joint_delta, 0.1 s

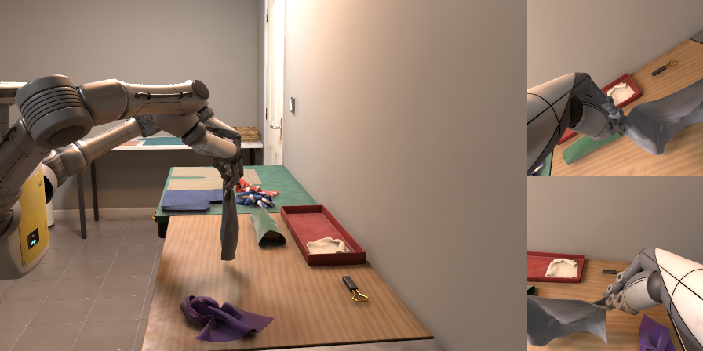R joints 125 65 -101 98 -87 58 -90, 647 -105 298, 15 40 -91, 94 -35 0, 0, tips 18 47 135, 26 53 136, 9 53 137, -11 52 132. L joints 101 58 -66 111 79 -85 78, 651 95 299, 0 -10 -100, -100 1 0, 0, tips 18 -46 134, 27 -53 135, 8 -52 136, -11 -52 132. Torso joints 557. Base. Camera 577 -1319 571, 13 97 -21, 99 -13 1

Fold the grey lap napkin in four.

R484513505514493469509500t504532484i494482491m497488493r500500500 L522482488484505466495500t504469484i492518491m497510494r500500500 B500500500
